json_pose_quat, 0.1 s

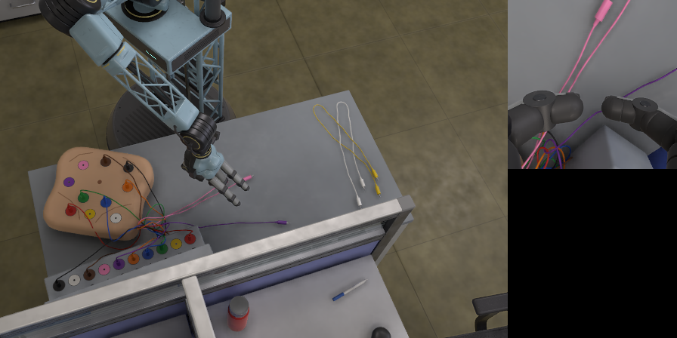R 344 569 128, -2 8 -100, -25 96 9, 16, tips 0 -20 158, 30 125 157, 0 19 160, -30 125 157. Base. Camera 952 1186 1811, -39 -28 -88, -67 74 6
{"arm": {"position": [0.344, 0.569, 0.128], "rotation": [0.005, 0.129, -0.991, -0.043], "gripper": 0.016, "thumb": [0.000, -0.020, 0.158], "index": [0.030, 0.125, 0.157], "middle": [0.000, 0.019, 0.160], "ring": [-0.030, 0.125, 0.157]}, "base": [0.000, 0.000, 0.000]}

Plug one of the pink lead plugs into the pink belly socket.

{"arm": {"position": [0.312, 0.570, 0.086], "rotation": [0.000, 0.021, -0.999, -0.043]}}
